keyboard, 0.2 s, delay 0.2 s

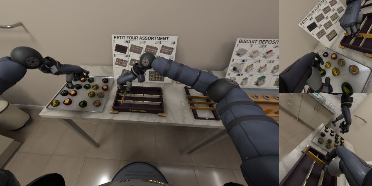R -83 414 380, -7 100 -6, -99 -7 9, 0, tips 15 39 124, 23 53 126, 5 52 125, -10 43 56, -22 41 51. L -312 362 394, 0 100 0, -48 0 -88, 29, tips 16 -16 107, 16 -77 108, 6 -44 74, -10 -40 66, -21 -39 60. Base. Head 2 48. Camera 485, 0 74 67, 100 0 0

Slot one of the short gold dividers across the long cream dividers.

R> f2 s3 i1 q3 L> x1
